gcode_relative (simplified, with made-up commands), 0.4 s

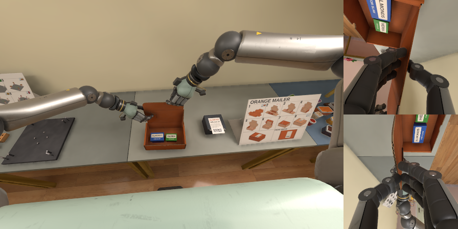R 525 -41 320, 14 49 -86, -99 4 -14, 0, tips 0 -8 145, 23 4 147, 0 7 147, -23 9 146. L 546 91 176, 0 -77 -64, 100 6 -7, 2, tips 0 14 144, 23 2 145, 0 -6 146, -23 -12 143. Base. Head -5 54. Camera 129 -5 762, 58 -5 -81, -8 -100 0

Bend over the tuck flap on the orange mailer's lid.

T1 G91 G1 X9.4 Y18.9 Z-30.2 A0.5 B0.5 C0.0 S0.0
T1 M100 (thumb) 0.0 4.6 -2.5
T1 M100 (index) 0.0 -3.1 -1.2
T1 M100 (middle) 0.0 -3.4 -1.5
T1 M100 (ring) 0.0 -1.0 -1.0
T2 G91 G1 X0.0 Y0.0 Z0.0 A0.0 B0.0 C0.0 S0.0
